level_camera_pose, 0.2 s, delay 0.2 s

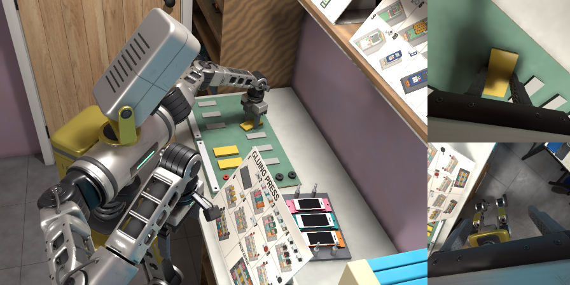R -30 792 606, 0 100 0, -48 0 -88, 110. L 220 1187 1483, 0 100 0, 61 0 -79, 43. Base. Camera 1211, 3 66 75, 100 -5 0
R493698401500600500452500412110 L555797621500600500561500421043 B500500500

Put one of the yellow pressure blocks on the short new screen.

L555787620500600500560500420033
